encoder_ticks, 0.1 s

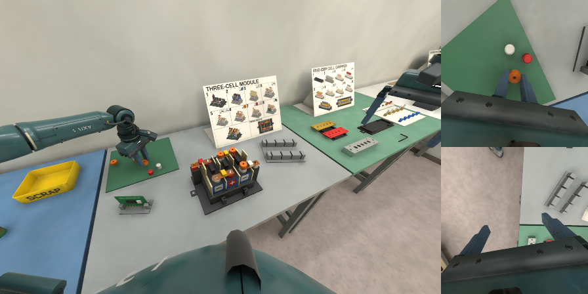R joints 121 63 -101 89 -76 107 -108, 451 -387 297, -1 -1 -100, 71 70 -1, 110. L joints 86 58 -98 84 -91 78 -77, 502 369 53, 0 -1 -100, -97 23 -1, 23. Torso joints 413. Base. Camera 113 9 499, 75 8 -66, 10 -99 0
3422,2766,896,3062,1178,3265,821,110,3027,2713,930,3009,1016,2934,1171,23,413,0,0,2048

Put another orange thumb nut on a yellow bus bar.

3422,2766,896,3061,1178,3265,820,110,3063,2698,949,3088,1018,2984,1439,0,413,0,0,2048
